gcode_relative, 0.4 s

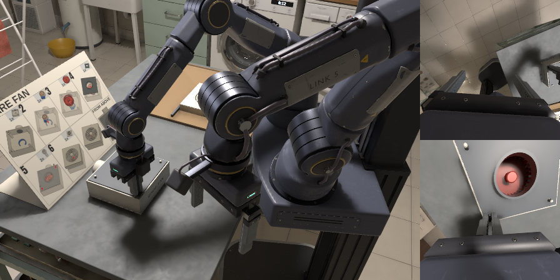R 479 132 76, -1 0 -100, -49 -87 0, 7. L 251 424 321, 0 0 -100, 70 -71 0, 110. Base. Camera 250 834 805, 4 -79 -61, -100 -8 4

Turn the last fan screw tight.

T1 G91 G1 X-0.3 Y0.0 Z0.0 A0.0 B0.1 C-10.9 S0.0
